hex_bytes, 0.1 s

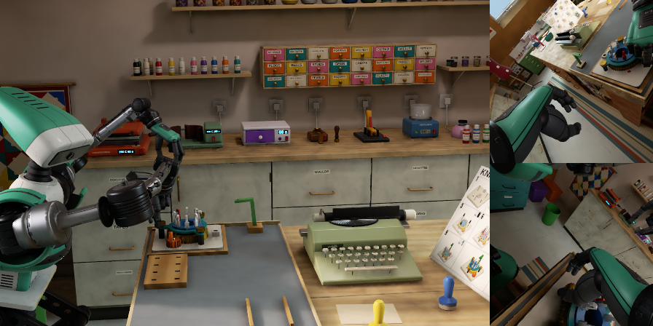R -290 619 1850, 0 100 0, -41 0 91, 35, tips 18 18 125, 23 68 125, 6 68 125, -10 43 56, -22 42 51. L -275 499 2129, -1 100 0, -94 -1 34, 29, tips 15 -25 125, 23 -69 126, 6 -69 125, -10 -40 66, -21 -39 59. Base. Camera 701, 0 23 97, 100 2 0

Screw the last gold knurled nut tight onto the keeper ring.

7FD826804800800800BA67F080B801800800800800800800800800800800800800800800800800800800B2A800800800800800800800800800800800800800800800800800800
